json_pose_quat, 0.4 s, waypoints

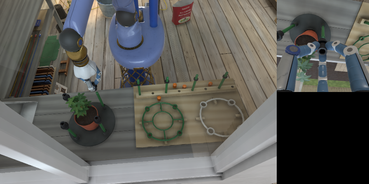R 441 -162 231, 0 0 -100, 36 93 0, 14, tips 0 -16 146, 13 7 146, -13 7 146. Base. Camera 920 60 887, -54 -3 -84, 5 100 -7
{"arm": {"position": [0.441, -0.162, 0.231], "rotation": [0.002, -0.184, -0.983, 0.000], "gripper": 0.014, "thumb": [0.000, -0.016, 0.146], "index": [0.013, 0.007, 0.146], "middle": [-0.013, 0.007, 0.146]}, "base": [0.000, 0.000, 0.000]}

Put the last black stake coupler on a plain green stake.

{"arm": {"position": [0.443, -0.160, 0.208], "gripper": 0.000, "thumb": [0.000, -0.006, 0.142], "index": [0.003, -0.002, 0.140], "middle": [-0.003, -0.001, 0.140]}}
